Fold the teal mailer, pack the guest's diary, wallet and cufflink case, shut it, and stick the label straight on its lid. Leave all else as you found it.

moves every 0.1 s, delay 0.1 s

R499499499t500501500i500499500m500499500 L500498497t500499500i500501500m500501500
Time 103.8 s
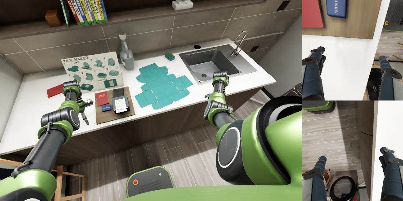C557 R617707373500600500475500597126t500425646i512574647m488574647e577631313 L385707354500600500525500403126t500575645i512426647m488426647e411617297

R503498507504498498500t500509500i500491500m500491500 L496498506505500502500t500491500i500509500m500509500
R509496519511494496500t500512500i500488500m500488500 L491497519512501505500t500488500i500512500m500512500
R499496525514488496500t500511500i500489500m500489500 L495495527515512507500t500489500i500511500m500511500
R476498521512482498500t500510499i500490499m500490499 L508492527514527509500t500489500i500511500m500511500
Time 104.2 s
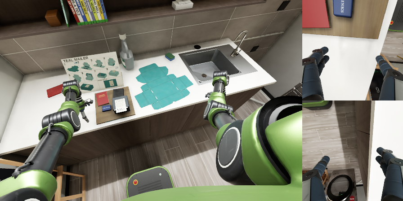C557 R619706377502600507471494596111t500435646i512563647m488563647e577631313 L383706358497600507524508403112t500565646i512436647m488436647e412618297

R451500515509476499500t500511500i500489500m500489500 L521489524511541511500t500489500i500511500m500511500
R438501512508472500500t500511500i500489500m500489500 L528488522509548513500t500498500i500502500m500502500
R434501512508470501500t500512500i500488500m500488500 L529488522509550514500t500489501i500508501m500508501
R433502512507470501500t500511500i500489500m500489500 L529488522509551514500t500499500i500500499m500500499
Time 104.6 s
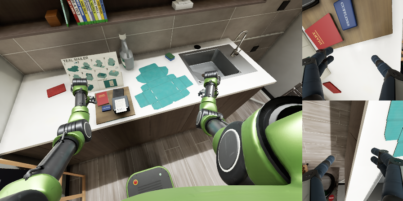C557 R603707383500598518446484582086t500448646i512551647m488551647e568639307 L389703368492597524476521405095t500556646i512445647m488445647e421629290

R432502512507470501500t500503500i500498500m500498500 L529488522509550513500t500490500i500508500m500508500
R432502512507470501500t500512499i500491499m500491499 L528488521508549513500t500500499i500501499m500501499
R433502512508470501500t500503500i500498500m500498500 L526489520508546512500t500493499i500506500m500506500
R433502512508470502500t500512498i500490499m500490499 L523490519507543512500t500503500i500499500m500499500
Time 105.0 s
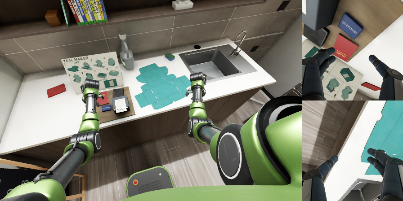C557 R583708388492597524423479560071t500456646i512544647m488544647e558645300 L398699375495593536429522433082t500549646i512450647m488450647e431639282

R433502512507470502500t500498500i500501500m500501500 L518492514506532509500t500503500
R433502513507470502500i500501500m500501500 L510495507504519505500
R433502513507470501500 L504497502502507502500
R433502513508470501500
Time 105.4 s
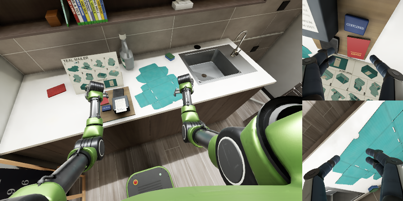C557 R557709394480594527406474523064t500459645i512540646m488540646e551648296 L405696381501590543406516470085t500552646i512450647m488450647e434643277

R433502513508470501500
R433502513508470502500
R433502513507470502500
R434501513507470502500
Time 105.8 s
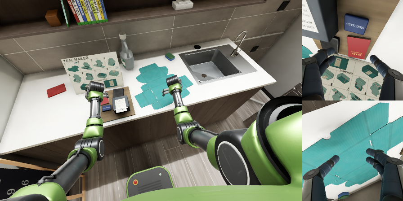C557 R534710399469591526405472486065t500458645i512541646m488541646e545648296 L405696381501590544406516470085t500552646i512450647m488450647e435643276

R434502513508470501500
R434502513508469502500
R433501513508470502500
R433501513507470502500
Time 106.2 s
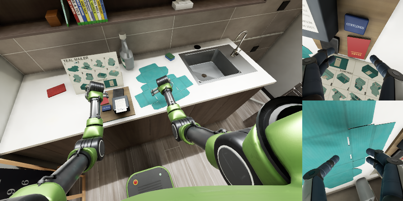C557 R514711404461589522415474455065t500458645i512541646m488541646e539645299 L405696381501590544406516470085t500552646i512450647m488450647e435643276

R435501513508471501500
R437501513508471501500
R443501511507474501500
R450500510506478501500
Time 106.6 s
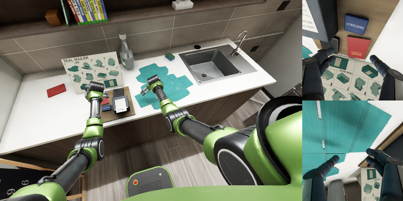C557 R491712409453587514437478426065t500458645i512541646m488541646e532639307 L405696381501590544406516470085t500552646i512450647m488450647e435643276

R465500506504485501500
R481499503502491501500
hold
hold
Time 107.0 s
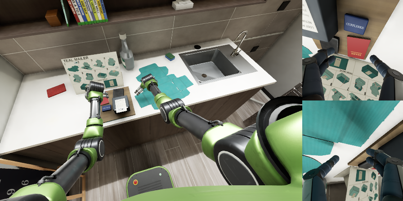C557 R477712412450587508454482413065t500458645i512541646m488541646e526630316 L406697381501590544406516470085t500552646i512450647m488450647e435643276

hold
hold
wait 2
R501498497
hold
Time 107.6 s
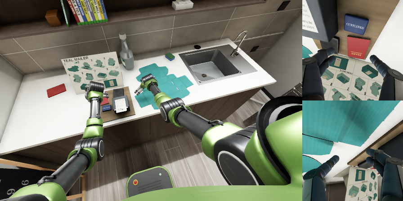C557 R476712412450586507455482412065t500458645i512541646m488541646e525630316 L405696381501590544406516470085t500552646i512450647m488450647e435643276

hold
hold
R501498498
L500499498
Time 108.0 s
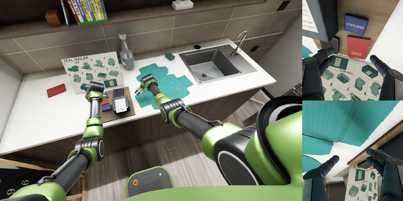C557 R476712412450586507455482412065t500458645i512541646m488541646e526630316 L405696381501590544406516470085t500552646i512450647m488450647e435643276

B500499500
B501495500
B502486500
B504476501
B506466502
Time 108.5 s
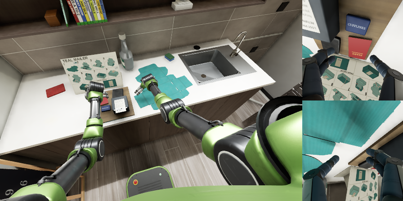C557 R478712412450587508455482412065t500458645i512541646m488541646e527630316 L406697381502590544406516470085t500552646i512450647m488450647e436643276

B508458502
B509450501
B509444501
B510439502
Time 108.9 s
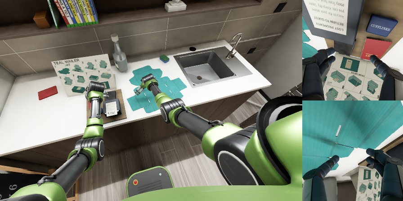C557 R477712412450586507455482413065t500458645i512541646m488541646e524630315 L406696381501590544406516470085t500552646i512450647m488450647e433643275

B511435502
B512432502
B512431502
L502499500 B512431503
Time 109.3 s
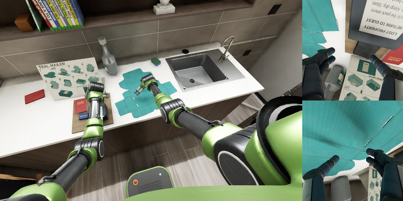C557 R477712412450586507455482412065t500458645i512541646m488541646e523630314 L406696381501590544406516470085t500552646i512450647m488450647e432643275

B511433502
B511436502
B510440502
B509445502
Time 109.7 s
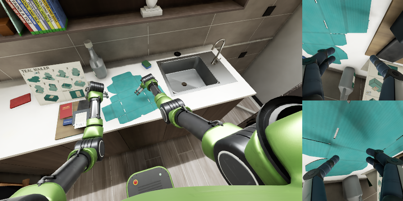C557 R476712411450586507455481413065t500458645i512541646m488541646e522630314 L405696381501590544406516470085t500552646i512450647m488450647e431643274

B508452502
B507460501
B505469501
B504478500
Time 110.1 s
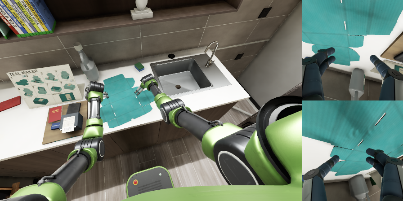C557 R476712411450586507455481413065t500458645i512541646m488541646e523630314 L405696381501590543406515470085t500552646i512450647m488450647e432643275

B502488501
hold
hold
hold
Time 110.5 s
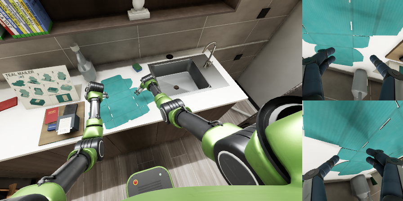C557 R475712411450586507455481412065t500458645i512541646m488541646e524630315 L404696380501590543406516470085t500552646i512450647m488450647e433643275

hold
hold
hold
R499500500 L500516500
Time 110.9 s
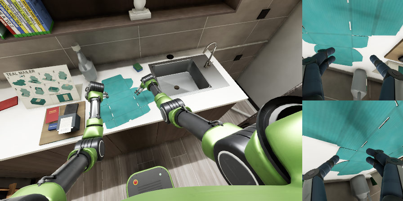C557 R477712412450586507455482412065t500458645i512541646m488541646e526630316 L406696381501590544406516470085t500552646i512450647m488450647e435643276

R494500499 L496532501
R493499499 L494543501
L494539502
L497526500
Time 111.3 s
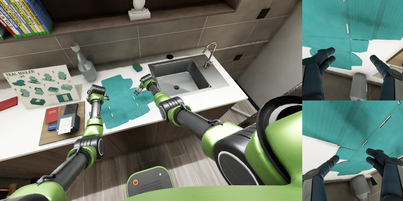C557 R475712412450586507455481412065t500458645i512541646m488541646e524629317 L404707382501590543406516470085t500552646i512450647m488450647e434642277

L499511499500500500500
L501502498
hold
hold
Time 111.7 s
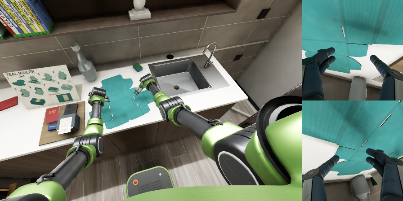C557 R475712412450586507455482412065t500458645i512541646m488541646e524628317 L404712382501590543406516470085t500552646i512450647m488450647e434641279

hold
Re500500502
Re501507500 L500498499e499504502
R501498498e502515497 Le500510501
Re502521495 Le500516500
